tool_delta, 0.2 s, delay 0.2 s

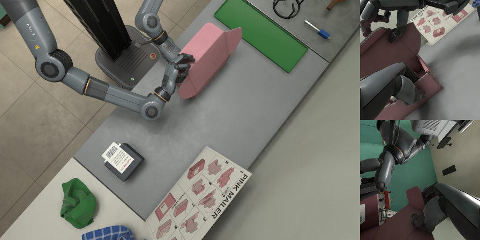R 43 794 308, 85 34 41, -10 -66 75, 35, tips 22 26 122, 27 80 124, 6 74 123, -13 40 61. L -21 959 375, 16 98 -14, -72 21 66, 0, tips 17 -39 123, 24 -53 124, 6 -53 124, -14 -44 58. Base. Camera 1011, 1 99 13, 100 -1 0

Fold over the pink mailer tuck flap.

R501487504504498468499t495500500i499494500m500500500r500501497 L499502507499500499500t503484493i499508496m500509496r500501500 B500500500
